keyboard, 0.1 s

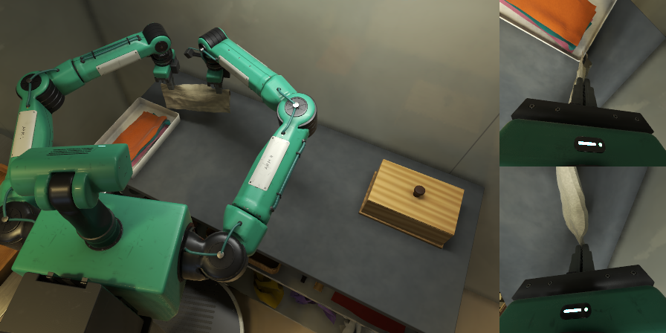R -115 937 936, 0 100 7, 13 -7 99, 2. L -287 938 959, 2 100 6, 13 -6 99, 2. Base. Camera 1132, -1 84 55, 100 1 0

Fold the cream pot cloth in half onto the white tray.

R> a8 i1 q3 L> a9 s7 q3 z2
